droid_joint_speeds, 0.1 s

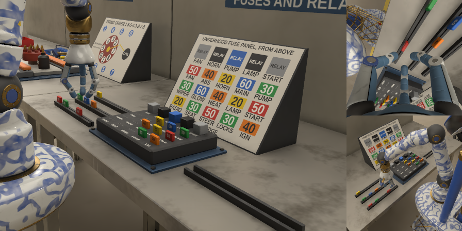R joints -26 12 15 114 -4 55 43, 357 240 968, -1 -2 -100, 100 0 -1, 31, tips 0 -24 146, 20 12 146, -20 12 146. Torso joints 496. Base. Camera -113 -846 1258, 58 76 -29, 80 -60 3

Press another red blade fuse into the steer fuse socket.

[-0.04, 0.10, 0.00, 0.01, -0.04, -0.11, 0.07, 0.79, 0.000, 0.000, 0.000, 0.000, 0.000, 0.000, 0.000, 0.000, 0.000, 0.000, 0.000, 0.000, 0.00]
